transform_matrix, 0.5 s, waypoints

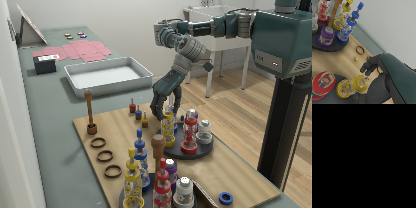R 532 22 155, 0 0 -100, 99 17 0, 47, tips 15 15 124, 24 78 125, 6 77 125, -10 41 61, -22 39 55. Base. Camera 930 747 621, -39 -79 -47, -90 44 0
matrix: -0.166 0.986 -0.004 0.532 0.986 0.166 0.001 0.022 0.001 -0.003 -1.000 0.155; gripper: 0.047; thumb: 0.015 0.015 0.124; index: 0.024 0.078 0.125; middle: 0.006 0.077 0.125; ring: -0.010 0.041 0.061; little: -0.022 0.039 0.055
base: 0.000 0.000 0.000

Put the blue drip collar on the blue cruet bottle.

matrix: -0.322 0.947 -0.006 0.528 0.947 0.322 0.003 0.057 0.005 -0.005 -1.000 0.209; gripper: 0.056; thumb: 0.015 0.012 0.124; index: 0.024 0.082 0.125; middle: 0.006 0.083 0.125; ring: -0.010 0.040 0.066; little: -0.021 0.039 0.059
